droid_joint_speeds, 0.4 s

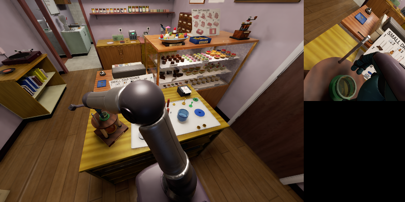R joints -40 26 -2 91 -33 35 57, 537 316 244, 0 0 -100, 100 8 0, 62, tips 15 8 125, 24 85 125, 6 86 126, -10 40 66, -22 39 60. Torso joints 705. Base. Camera 20 131 774, 68 -22 -70, -30 -95 0

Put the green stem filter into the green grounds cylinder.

[0.01, -0.01, 0.01, -0.04, 0.02, 0.07, -0.05, 0.35, 0.000, 0.000, 0.000, 0.000, 0.000, 0.000, 0.000, 0.000, 0.000, 0.000, 0.000, 0.000, 0.000, 0.000, 0.000, 0.000, 0.000, 0.000, 0.000]
